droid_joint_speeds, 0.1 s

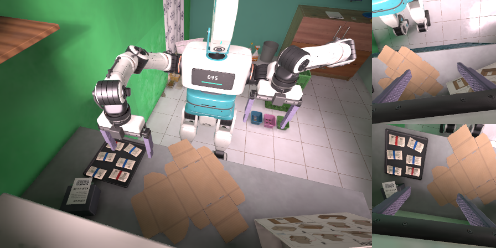R joints 123 13 -123 36 128 -103 17, 594 -225 312, 0 0 -100, 0 100 0, 128. L joints 152 42 -121 100 -46 99 -132, 377 227 347, 0 0 -100, 0 100 0, 128. Torso joints 311. Base. Camera 914 35 878, -64 -13 -75, -22 98 2

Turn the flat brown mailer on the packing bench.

[0.01, 0.00, 0.01, 0.03, 0.00, 0.00, 0.03, 0.00, 0.00, 0.00, 0.00, 0.00, 0.00, 0.00, 0.00, 0.00, 0.000, 0.000, 0.000, -0.26]
